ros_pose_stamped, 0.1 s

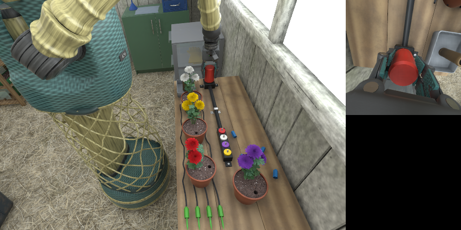R 539 243 87, 0 1 -100, -100 -10 0, 50. Camera 610 -649 657, -23 67 -70, 97 24 -9
pose: {position: {x: 0.5388, y: 0.2431, z: 0.0870}, orientation: {x: -0.741, y: 0.672, z: 0.002, w: 0.002}}
gripper: {position: 0.0500}

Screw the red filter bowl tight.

pose: {position: {x: 0.5390, y: 0.2431, z: 0.0868}, orientation: {x: -0.741, y: 0.672, z: 0.002, w: 0.002}}
gripper: {position: 0.0645}
